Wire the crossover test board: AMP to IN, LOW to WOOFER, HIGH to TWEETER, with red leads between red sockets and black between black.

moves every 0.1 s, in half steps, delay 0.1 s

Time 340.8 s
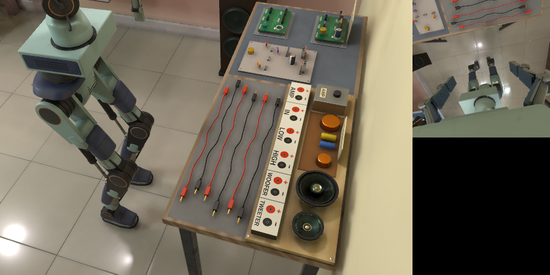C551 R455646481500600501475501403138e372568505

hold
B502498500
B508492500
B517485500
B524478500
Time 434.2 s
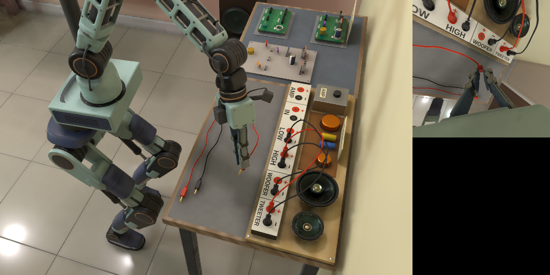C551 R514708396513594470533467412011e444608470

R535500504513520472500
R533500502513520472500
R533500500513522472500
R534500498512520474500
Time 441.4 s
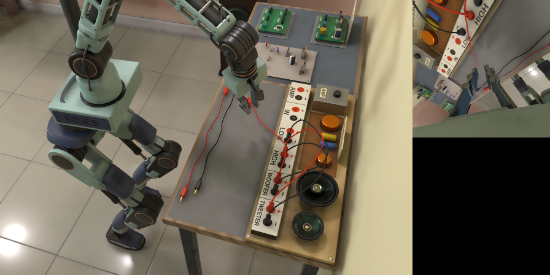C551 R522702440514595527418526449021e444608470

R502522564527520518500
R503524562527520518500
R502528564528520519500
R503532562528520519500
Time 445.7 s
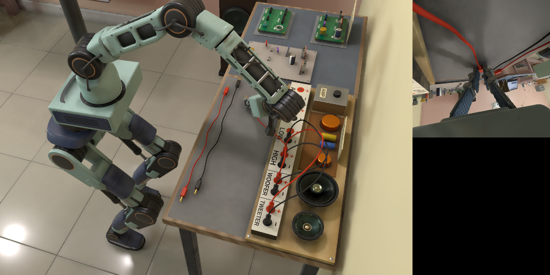C551 R526732472474564572406500466012e479642459

R502498501
R502488501
R502472501498498496500
R500458500493496492500
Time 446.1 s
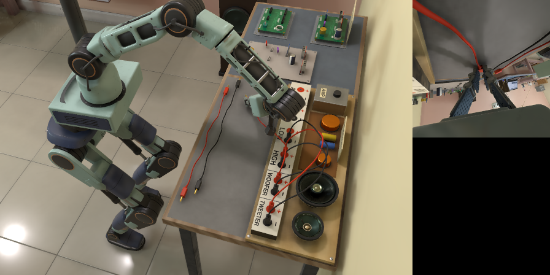C551 R526731472474564572406500466011e479642460

R502444497485492486500
R506432492480488480500
R509422484478486479500
R514416475478484479500
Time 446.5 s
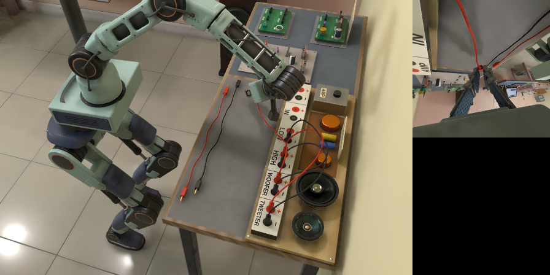C551 R527719472477574564408506460011e472631464

R516412472477484478500
R517412470477486478500
R517412468477486478500
R517416468478486479500
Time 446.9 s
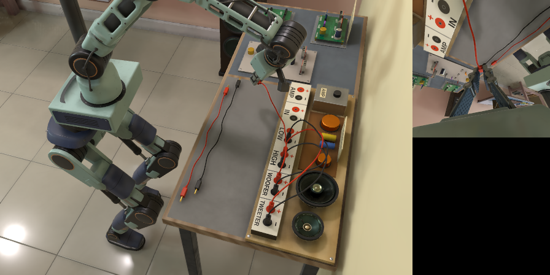C551 R530700466485587547415514449011e463621469

R518418463478486479500
R517422460477486478500
R519428454478486476500
R524436445478486476500
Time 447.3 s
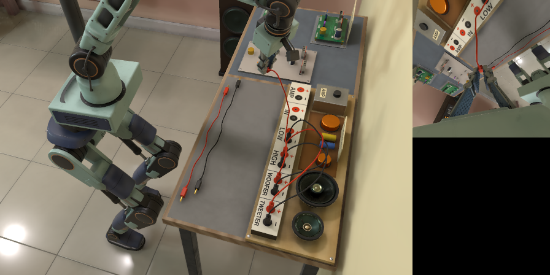C551 R534682458496595531424517437011e456615471

R524460435477486478500
R526490429477486478500
R525522436478488476500e483488510
R526552452478486476500e477484518
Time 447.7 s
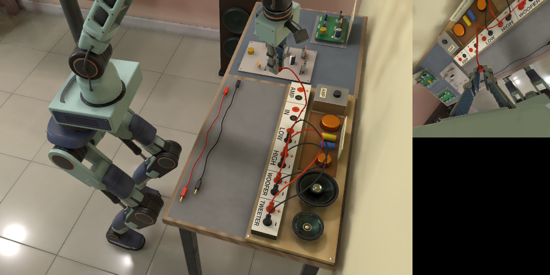C551 R539673444511598515435518426011e452612471

R526572472475486476500
R524584485475488476500
R521588496475486476500
R518588499475486476500
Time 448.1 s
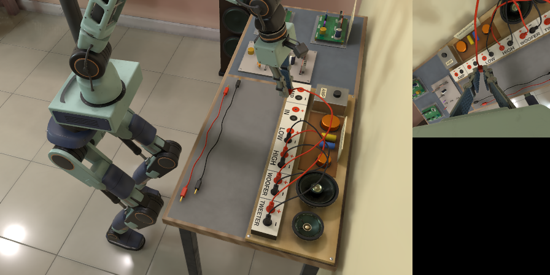C551 R545687436528596500446516417011e447609474

R517582500478486476500
R516574502478486476500
R510564503478486476500
R505554506478486476500
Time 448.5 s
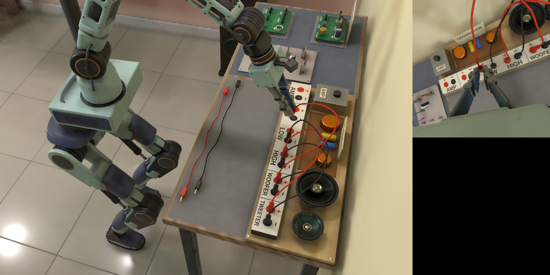C551 R549705435545588488458509410011e444607476

R499540504480488480500
R495528504484490485500
R495516504492494491500
hold
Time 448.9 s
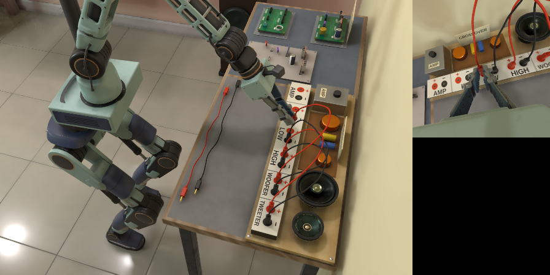C551 R549714436559578480467501406011e443607475

R500500500500500500500
hold
hold
hold
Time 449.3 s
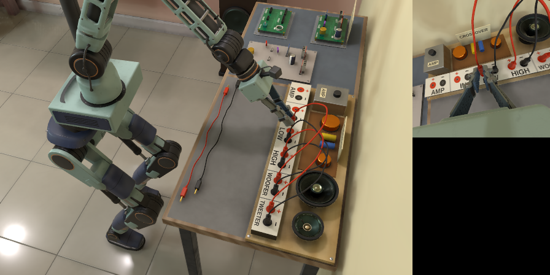C551 R549715436561577479468500405011e442606474

hold
R497506500
R496510499
R497512500
R499512502
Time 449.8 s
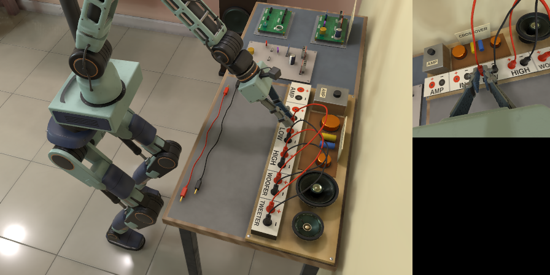C551 R549716436561577479468500405011e442607474

R500514500
R498516499
hold
hold
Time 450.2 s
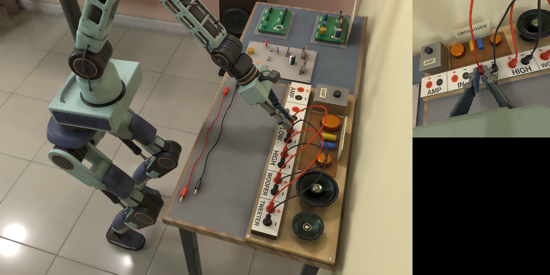C551 R549719436561576479468500405011e444607473

hold
R499514502
R499524502
R497530500
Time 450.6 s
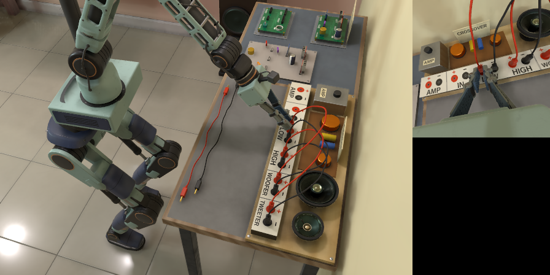C551 R548719436562576479467500405011e444607472

R495530504
R492538504
R492544504
R492544504
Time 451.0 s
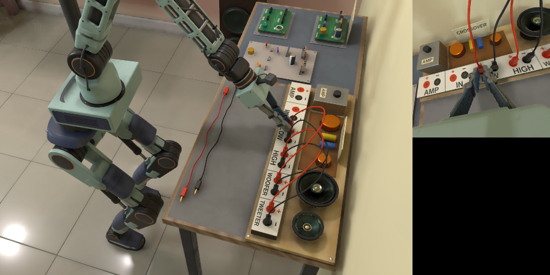C551 R548721436564574478467500405011e445608470

R492538504
R493526502
R497514500
R500504500
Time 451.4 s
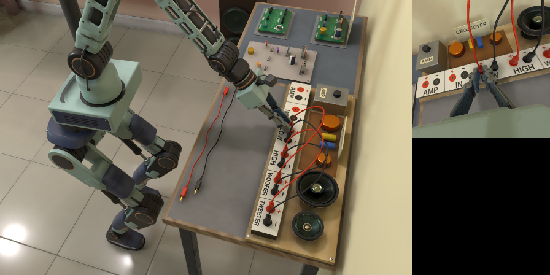C551 R548722436563574478467500405011e445608470

R500498500
hold
hold
hold
R499498502500500500510
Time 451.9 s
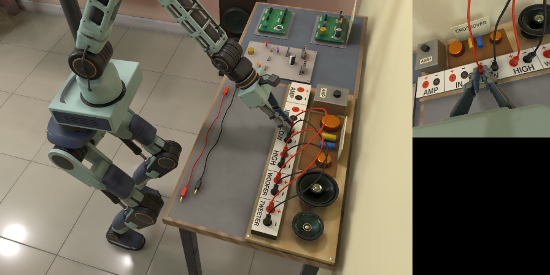C551 R549722436561577479468500405011e445608471

R499498502500500500509
hold
hold
R498498499
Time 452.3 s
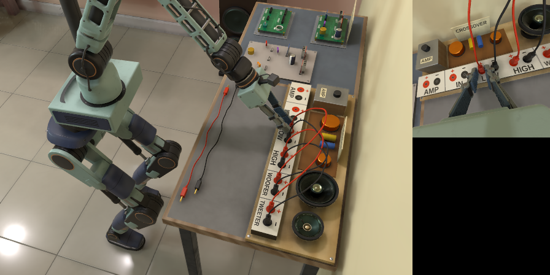C551 R548721436561576479468500405021e445608472

R494496501
R490492503
R484486505
R476480509502502501500
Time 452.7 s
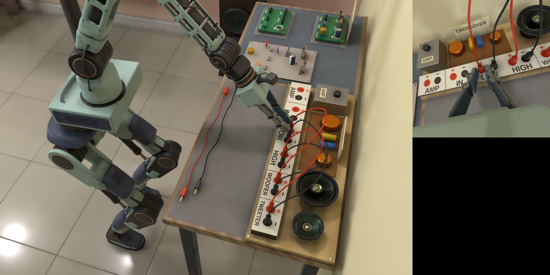C551 R547720437561576479468500405021e444607472

R470474513508506503500
R469472514515510506500
R471472518522516511500
R476472522525520514500
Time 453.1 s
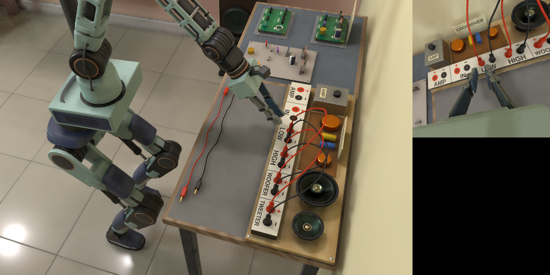C551 R540714440557580482462507408021e437604476

R478472529526522515500
R480474527526522515500
R480476530526520512500
R482478531526520512500
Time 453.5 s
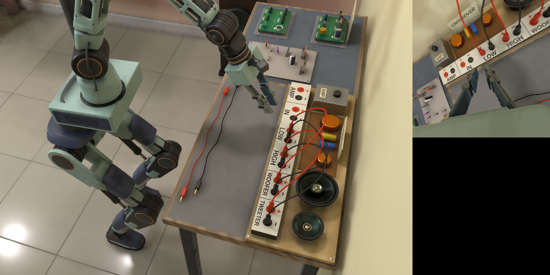C551 R535708446546588491446519418021e433603480

R482478534528520513500
R482478534528522513500
R482482534528522513500
R482488537528520513500
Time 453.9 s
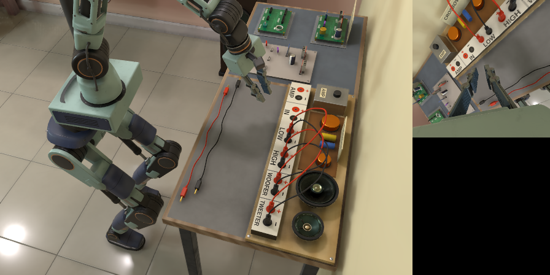C551 R531703453537593503432529433021e431602480

R482492537525520514500
R480496537526520512500
R480498537528520513500
R480504537528520513500
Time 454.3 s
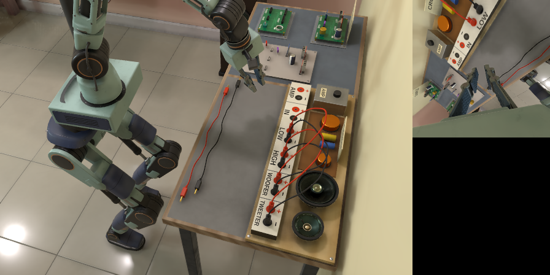C551 R527701462529594517419533451021e431602480

R481508538528520513500
R480512540528520513500
R481516536526520512500
R481520536528522513500
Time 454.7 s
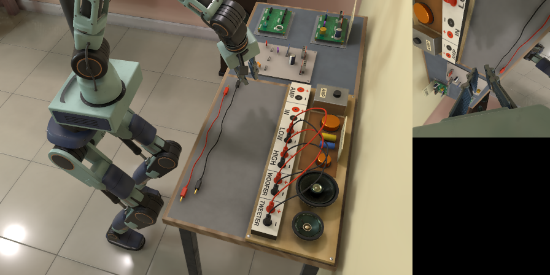C551 R522703470523592532410533471021e433602479

R480522537528522513500
R481524538528520513500
R482524537528520513500e519508502
R484526535528520513500e520508503
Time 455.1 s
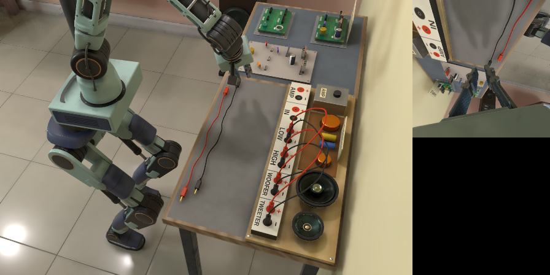C551 R518708478521586547404527493021e435603478

R482530537526520512500
R485532534526520512500
R489538534528522513500
R494540531526522515500
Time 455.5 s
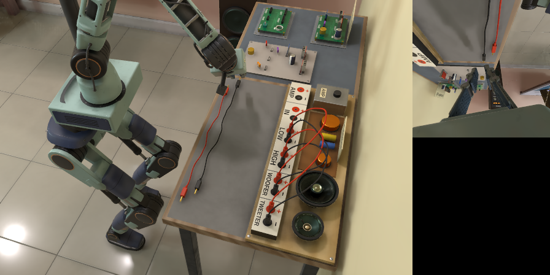C551 R515715486521577560402517513021e440605478

R499542524526520515500
R504540518526518512500
R504530511520514507500
R501518508511510506500
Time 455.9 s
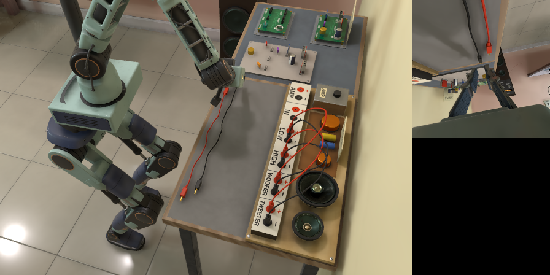C551 R515724491524566571404503529021e450611475

hold
hold
hold
R499510502
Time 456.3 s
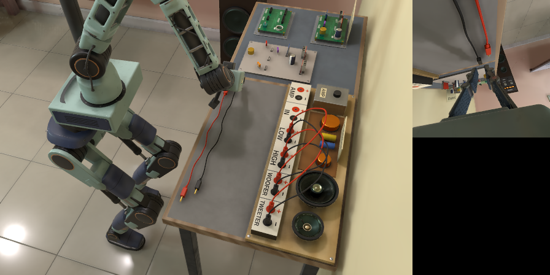C551 R515725492525565572405500532021e453612474

R502520504500498500500
R502526507
R504524508
R501522508
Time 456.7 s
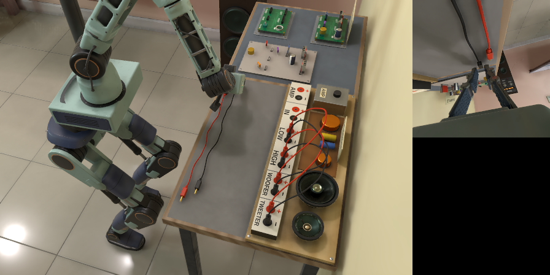C551 R516729493524564573405500531021e456614474

R502518507
R500510503
R500504500
R500504500500500500500
hold
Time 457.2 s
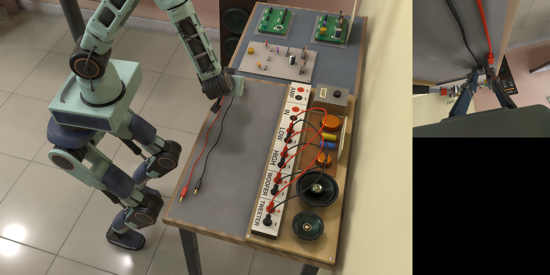C551 R516732494524564573405500531020e458616474

R502504501500500500479
hold
hold
R503502500498500499500
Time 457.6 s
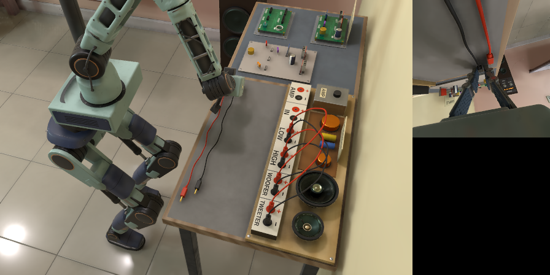C551 R516732494524564573405500531012e459616474

hold
hold
hold
R501494498
R501482498
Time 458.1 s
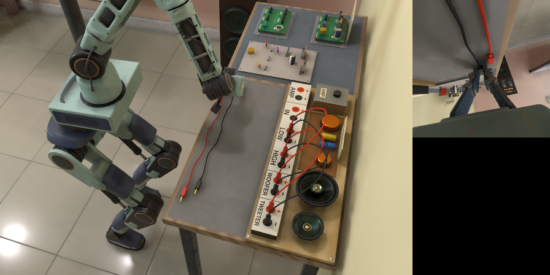C551 R516732494524564573405500531011e458616474

R502466501494496498500
R502456501488490493500
R503454502480484490500
R504452501476480489500
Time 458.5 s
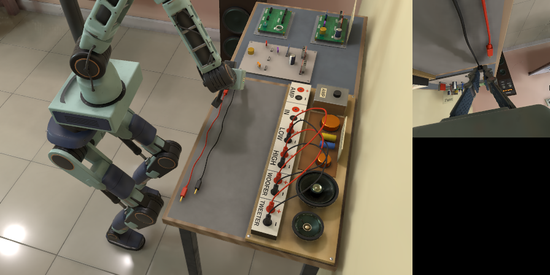C551 R516726494523567571404504528011e453612476

R511454496474478488500
R517458490472478487500
R525466486474480485500
R530472483474480485500
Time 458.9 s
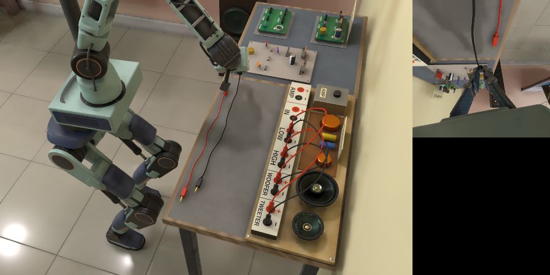C551 R518716493519578560402517510011e442606480

R531478478474480488500
R533484480474480488500
R534488478474480485500
R534490478474480485500
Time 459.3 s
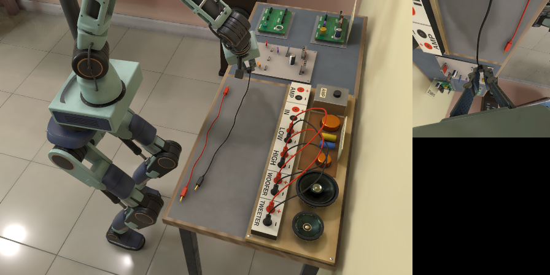C551 R525711489520587546404527491011e440605482

R534492478474480488500
R534494478472478487500
R533498480472478487500
R531498478474480485500
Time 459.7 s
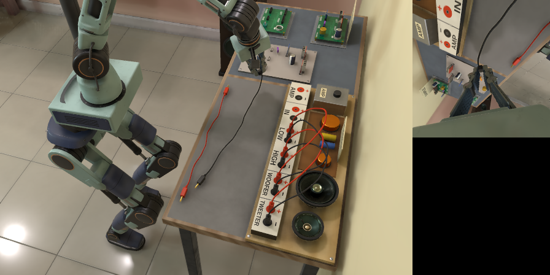C551 R533709484522592531410532469011e441606484

R533498480474480485500
R533496480474480488500
R533498480472480487500
R533498480472480487500e503502520
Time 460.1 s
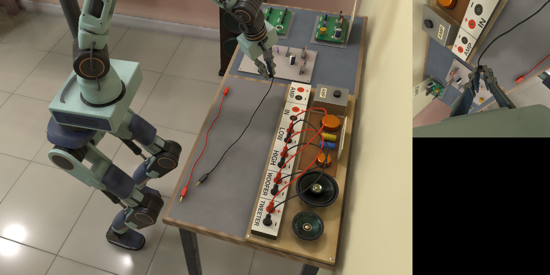C551 R540708480528595517420533449011e442606486

R532498481474480485500
R533500482474480485500
R532502481472480487500
R535500484472478487500
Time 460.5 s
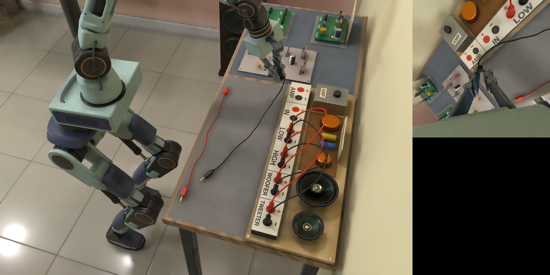C551 R547708475537593502433528432011e443607489

R536500485472478487500
R537500488474480485500
R537504490474480485500
R533508492474480488500
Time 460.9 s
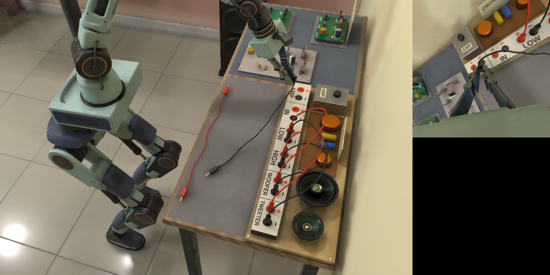C551 R555708472547588490448518417011e445608492

R524518495474480488500
R514528498475480486500
R507526500478484489500
R502520501483488492500
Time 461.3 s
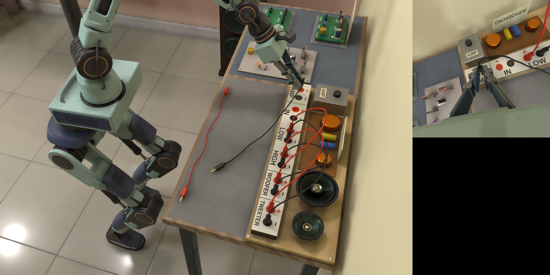C551 R560712471557580482463506407011e447610496

R498510503
hold
R500500500
hold
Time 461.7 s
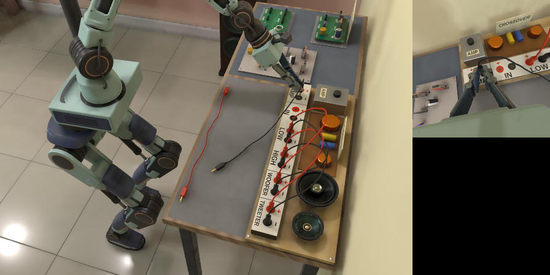C551 R560715471561577479468500405011e448611500

hold
R497504498
R495510496
R497512498
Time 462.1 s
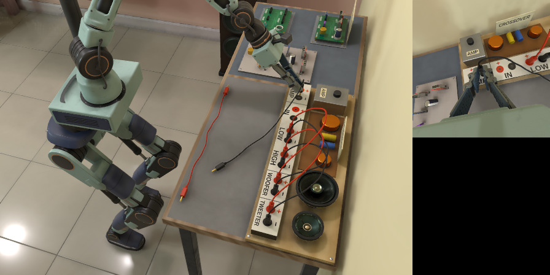C551 R560715471561577479468500405011e448611500

R500512500
R499514502
R499516502
hold
